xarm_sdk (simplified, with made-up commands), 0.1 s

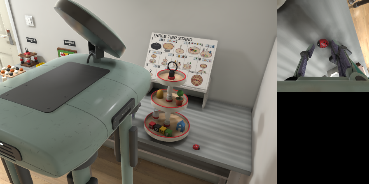R 549 82 31, -9 14 -99, -81 57 15, 52. Base. Camera -427 -422 816, 79 36 -49, 42 -91 1
arm.set_servo_cartesian([549.3, 82.3, 31.3, 171.3, 3.7, -125.9])
arm.set_gripper_position(368)
base.move(0.0, 0.0, 0.0)

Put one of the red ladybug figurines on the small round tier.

arm.set_servo_cartesian([548.1, 83.3, 26.8, 171.3, 3.7, -125.9])
